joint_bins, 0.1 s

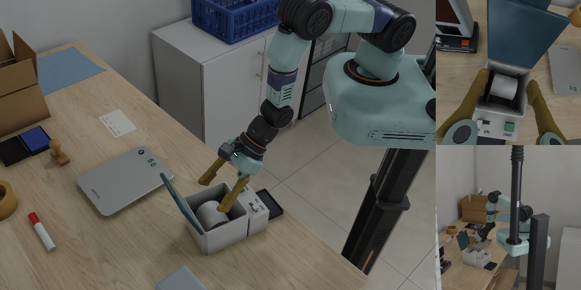R joints -31 64 115 -3 -40 0, 387 203 143, 54 35 -77, 55 -84 0, 72. Torso joints 989. Camera 344 747 796, 5 -73 -68, -100 -7 1

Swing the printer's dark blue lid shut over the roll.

129 117 133 127 131 129 141 128
